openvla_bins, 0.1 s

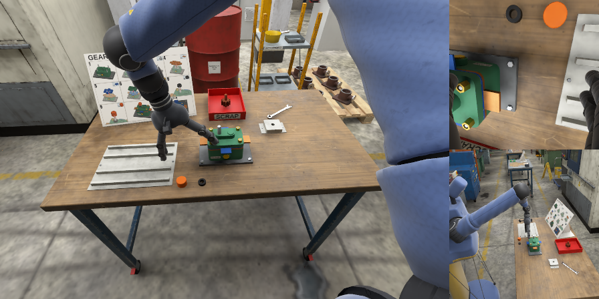R -129 -8 716, 26 67 70, -96 23 13, 152, tips 0 -98 173, 15 91 178, -15 90 178. Base. Head -12 45. Camera 585, 0 -71 -71

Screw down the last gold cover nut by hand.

130 120 126 128 128 128 255 128 128 128 128 128 128 128 128 128 128 128 128 128 128
